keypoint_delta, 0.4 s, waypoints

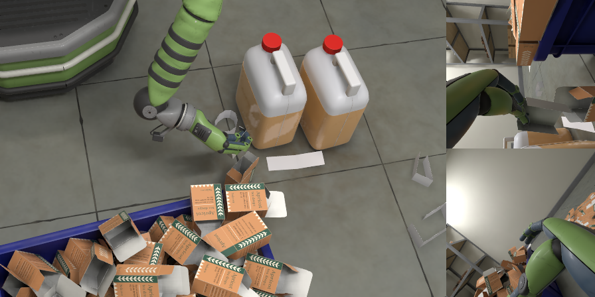R -491 1484 729, 95 -9 -31, -32 -20 -93, 118, tips 15 -28 141, 23 110 144, 6 110 144. L 200 1528 915, 74 54 40, -56 16 81, 0, tips 16 -36 146, 23 -49 144, 6 -49 144. Camera 1765, 9 86 50, 99 -10 0

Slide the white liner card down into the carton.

R500500500 L520526482504493503504494502t501491499i499506497m500504498
